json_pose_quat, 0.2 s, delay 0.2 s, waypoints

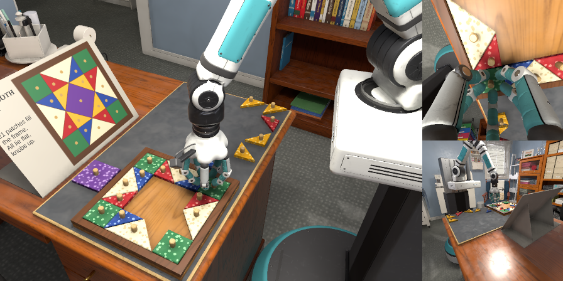R 433 187 87, 0 0 -100, 23 -97 0, 27, tips 0 -22 146, 21 -7 147, 13 18 147, -13 18 146, -20 -7 146. Base. Camera 240 770 704, 23 -74 -63, -95 -30 1
{"arm": {"position": [0.433, 0.187, 0.087], "rotation": [0.000, -0.993, -0.117, 0.001], "gripper": 0.027, "thumb": [0.000, -0.022, 0.146], "index": [0.021, -0.007, 0.147], "middle": [0.013, 0.018, 0.147], "ring": [-0.013, 0.018, 0.146], "little": [-0.020, -0.007, 0.146]}, "base": [0.000, 0.000, 0.000]}

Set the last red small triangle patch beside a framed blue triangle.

{"arm": {"position": [0.418, 0.137, 0.091], "rotation": [0.000, -0.989, -0.147, 0.002], "gripper": 0.028, "thumb": [0.000, -0.022, 0.147], "little": [-0.021, -0.007, 0.146]}, "base": [0.000, 0.000, -0.001]}
